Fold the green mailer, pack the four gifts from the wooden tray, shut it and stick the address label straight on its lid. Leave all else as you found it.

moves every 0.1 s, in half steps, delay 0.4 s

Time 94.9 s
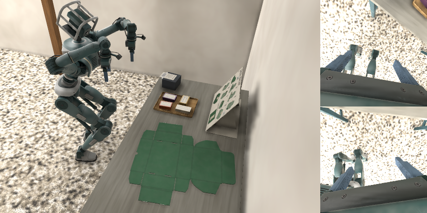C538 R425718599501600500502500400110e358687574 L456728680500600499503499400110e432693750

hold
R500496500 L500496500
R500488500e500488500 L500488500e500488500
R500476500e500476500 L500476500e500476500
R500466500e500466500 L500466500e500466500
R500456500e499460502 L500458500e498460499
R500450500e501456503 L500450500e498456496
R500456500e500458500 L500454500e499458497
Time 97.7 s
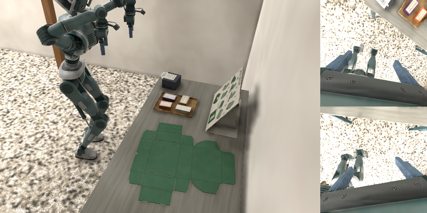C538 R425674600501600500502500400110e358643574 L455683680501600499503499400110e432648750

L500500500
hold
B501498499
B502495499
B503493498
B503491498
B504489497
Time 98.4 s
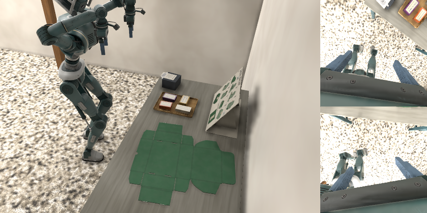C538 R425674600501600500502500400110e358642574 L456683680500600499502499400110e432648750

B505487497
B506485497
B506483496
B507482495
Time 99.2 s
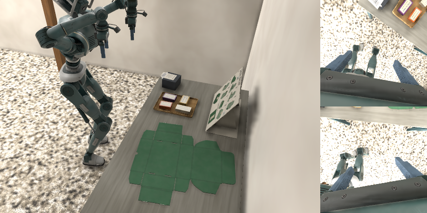C538 R428674589501600500501500400110e360642565 L459683669500600499501499400110e437648739

B510473493
B510472493
B511470493
B512469493
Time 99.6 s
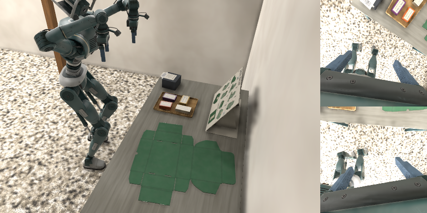C538 R430674578501600500499500400110e361642555 L462683658500600499499499400110e442648728

B513468492
B513466492
B513465491
B513464491
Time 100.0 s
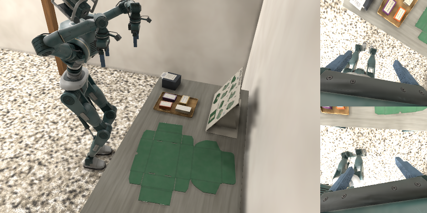C538 R432674564501600500497500400110e363642542 L466683643500600499497499400110e447648714

B514463491
B514462491
B514462490
B515461490
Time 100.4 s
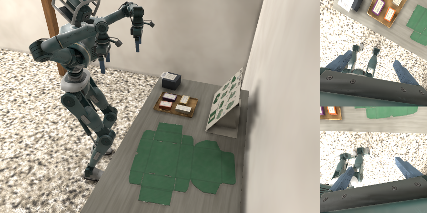C538 R435674547501600500494500400110e365642527 L471683625500600499495499400110e454648697

B515461490
B515460491
B515460491
B515460490
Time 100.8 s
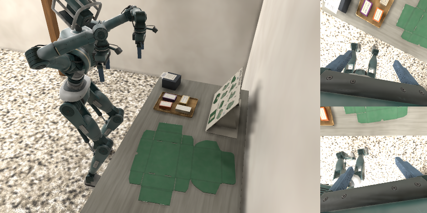C538 R437674529501600500491500400110e367642511 L476683605500600499492499400110e460648677

B515461490
B515460490
B515460490
B515460490
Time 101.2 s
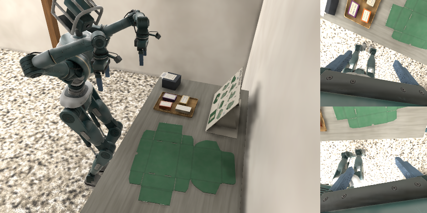C538 R439674509501600500488500401110e369642492 L480683584500600499489499401110e467648656

B515461490
B514461491
B514462491
B514462491
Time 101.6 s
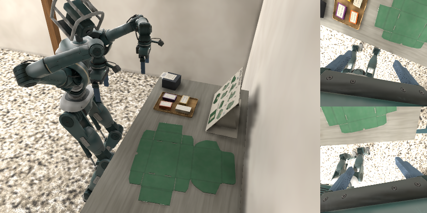C538 R440674488501600500485500401110e369642475 L483683563500600499486499401110e472648636

B514464491
B514464491
B513466491
B512467492
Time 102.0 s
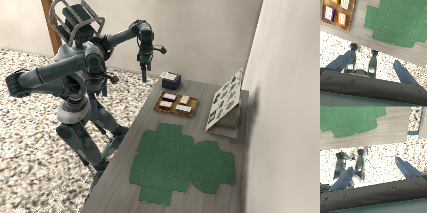C538 R441674469501600500482500402110e369642457 L486683542500600499483499402110e477648615

B512468492
B512469492
B512470492
B511472493
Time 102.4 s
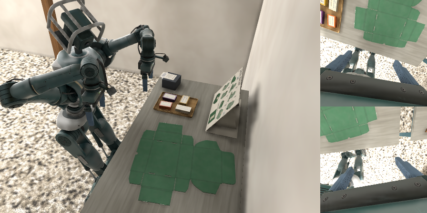C538 R441674451501600500480500402110e369642441 L488683522500600499480499402110e481648596

B510473494
B509475494
B509477494
B508478495
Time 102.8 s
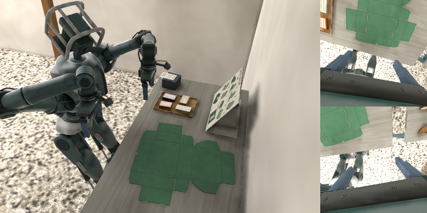C538 R440674435501600500477500403110e369642427 L490683505500600499478499403110e485648579

B508480495
B507482495
B506484496
B505486497
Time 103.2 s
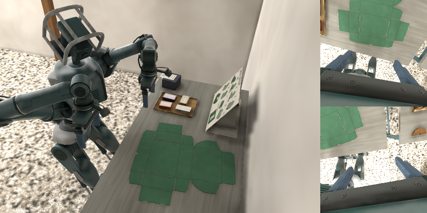C538 R440674422501600500475500403110e368642416 L490683492500600499476499403110e487648565

B505488497
B504489497
B503492498
B502494499
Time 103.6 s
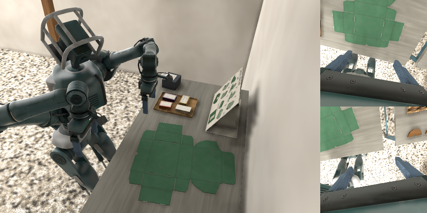C538 R439674413501600500474500403110e367642407 L491683482500600499474499403110e488648555

B502496499
hold
hold
hold
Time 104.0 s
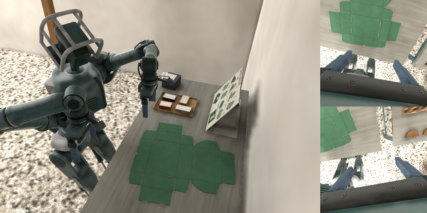C538 R439674407501600500473500404110e367642402 L491683476500600499474499404110e489648549

hold
hold
hold
hold
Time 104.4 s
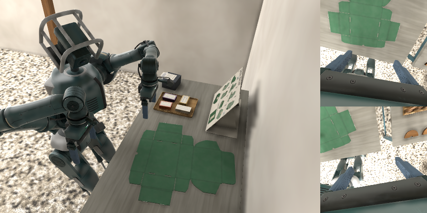C538 R439674406501600500473500404110e367642401 L491683475500600499473499404110e489648548

L497502498499498502500
L493504496497494505500
L489506491494490510500
L484506488491486516500
L480508486489482519500e507506509
L477508484490478522500e507506511
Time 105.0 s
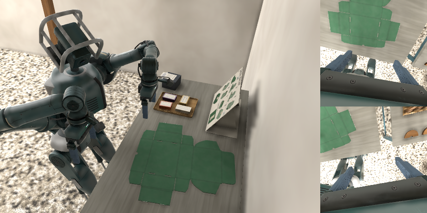C538 R439674406501600500473500404110e367642401 L491683475500600499474499403110e489648548

L472506481489472526500e510512511
L467504478488468532500e512516512
L464500474488464540500e512518514
L462494473490460545500e514522515
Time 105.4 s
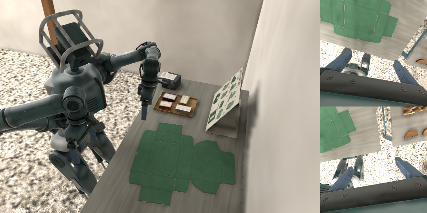C538 R439674406501600500473500404110e367642401 L488685472489599492485490402110e491650549

L462488473494456550500e514522515
L463480472496452558500e515526518
L467472469499448564500e516528521
L472464469505446570500e516530521
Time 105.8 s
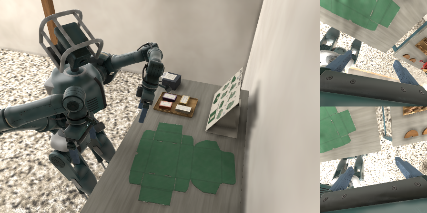C538 R439674406501600500473500404110e367642401 L480685467469593479512482402110e493653552

L481456470508446577500e516532524
L494448471513446584500e515534525
L507444472519448590500e514536524
L522442474525450600500e513538526
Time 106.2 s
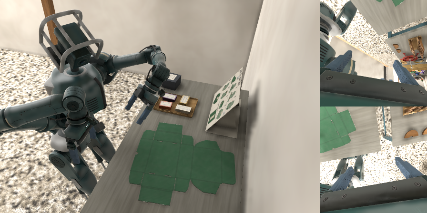C538 R439674406501600500473500404110e367643401 L472681461444572460553494415110e496659556

L538446478527454604500
L558450481532456612500
L572458484533460617500
L586472488533464621500
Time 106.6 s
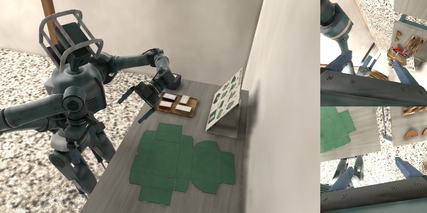C538 R439674406501600500473500404110e367642401 L471670454430536439571544445110e499666561

L601488494533468626500
L609508499532474630500
L615528505530478634500
L614548511528478635500
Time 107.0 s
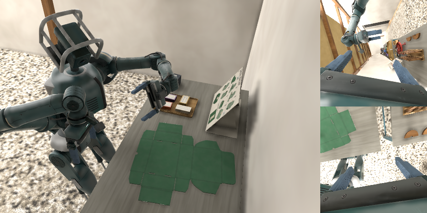C538 R439674406501600500473500404110e367642401 L483659450441496419521596480110e501674568

L612570519524480637500
L600590524520480635500
L587606530519480634500
L570618534515480632500
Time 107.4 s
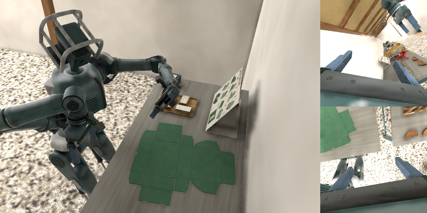C538 R439674406501600500473500404110e367642401 L506660450477475406431573498110e502683575

L555630541513478631500e491538532
L534634545512476625500e490536529
L517632547512474621500e489528531
L502634552513472617500e489526526
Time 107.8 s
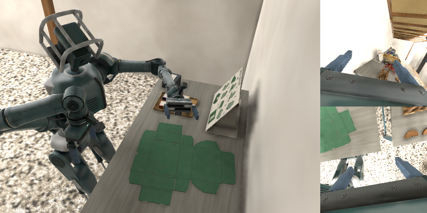C538 R439674406501600500473500404110e367642401 L529679455514488402403478489110e501690582

L490630557515468609500e488522528
L482622559518466603500e489522523
L480618565521464598500e489524519
L482606566524464586500e488524516
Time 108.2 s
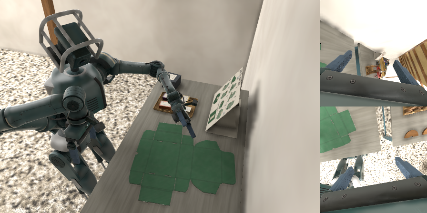C538 R439674406501600500473500404110e367642401 L537709465529521407468410470110e499698589

L484592567526466574500e490520513
L487576562526470559500e491520507
L489566558524474549500e491516507
L489556554523476544500e492514505
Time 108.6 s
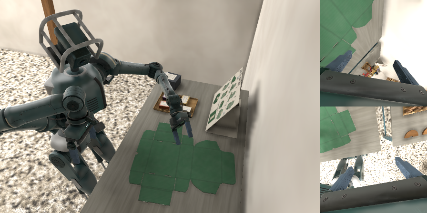C538 R439674406501600500473500404110e367642401 L534736478522554419549422461110e496704594

L489544549521478535500e495512504
L487536541518482529500e495510504
L489528535515486525500e496508502
L490522529513488521500e497506501
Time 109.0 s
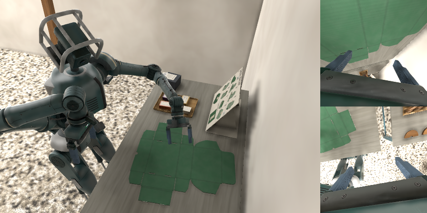C538 R439674406501600500473500404110e367642401 L530754492507575435587463467110e494708596

L491518523510490515500e497506501
L493512517507494511500e497504501
L497506510e500502500
Le500502500
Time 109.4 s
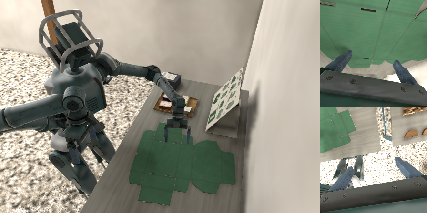C538 R439674406501600500473500404110e367642401 L528763502496584446597490477110e493710597

L500500500500500500500
hold
hold
hold
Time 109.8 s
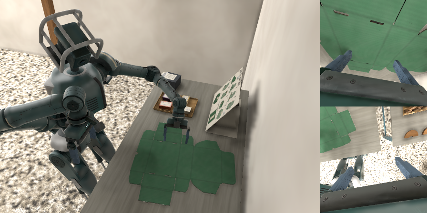C538 R439674406501600500473500404110e367642401 L526765506491586451598500482110e492711598

R502502501501502498500
R504506505505504499500
R510512511512508495500
R516518516518514492500e496516491
R521524524525520489500e494520490
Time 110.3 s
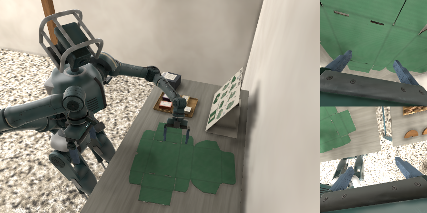C538 R439674406501600500473500404110e367642401 L526765506491586451598500482110e492712598

R528526531532524489500e495526485
R535528539539528488500e498534480
R540526547547534491500e499540478 L500500500
R545522554555540493500e502544478
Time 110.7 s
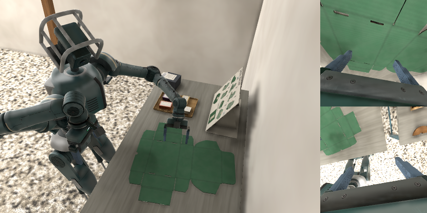C538 R442677409506599511465512407110e367645400 L526765506491586451598500482110e492712598

R549514559564544498500e503552476
R555504565571548505500e508556475
R559494565580550514500e512558475
R563486563587550521500e514562476
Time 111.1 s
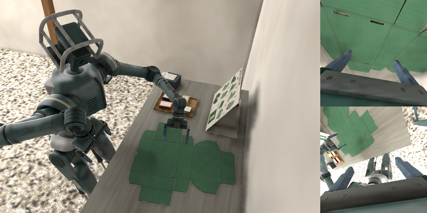C538 R449683419519590539447543427110e366652396 L526765506491586451598500482110e492711598

R566478557593550531500e520566477
R569474552599548544500e527568479
R571474544605542555500e532564482
R574478536607536563500
